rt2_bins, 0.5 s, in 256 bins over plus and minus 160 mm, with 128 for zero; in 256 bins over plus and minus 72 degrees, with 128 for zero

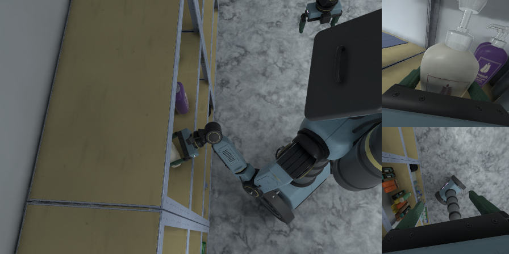R 331 -221 763, 0 0 -100, -56 -83 0, 110. L 392 537 639, 39 90 -21, 92 -39 1, 93. Camera -29 548 1889, 33 -12 -94, -65 -75 -13

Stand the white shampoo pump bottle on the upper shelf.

0 128 128 128 128 128 128 0 128 128 127 128 128 128 63
